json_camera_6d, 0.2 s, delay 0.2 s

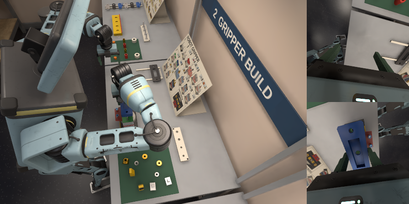R -140 -1 964, -4 57 82, -98 12 -13, 56. L -272 -250 1193, -3 57 82, 98 -13 12, 102. Base. Camera 971, 3 -57 -82
{"right": {"position": [-0.140, -0.001, 0.964], "rotation": [0.170, 0.811, -0.560, -0.985, 0.118, -0.128], "gripper": 0.056}, "left": {"position": [-0.272, -0.250, 1.193], "rotation": [-0.173, -0.810, 0.560, 0.985, -0.127, 0.120], "gripper": 0.102}, "base": [0.000, 0.000, 0.000]}

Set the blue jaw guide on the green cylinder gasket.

{"right": {"position": [-0.141, 0.001, 0.967], "rotation": [0.171, 0.810, -0.561, -0.985, 0.119, -0.128], "gripper": 0.046}, "left": {"position": [-0.272, -0.250, 1.192], "rotation": [-0.173, -0.810, 0.561, 0.985, -0.127, 0.120], "gripper": 0.102}, "base": [0.000, 0.000, 0.000]}
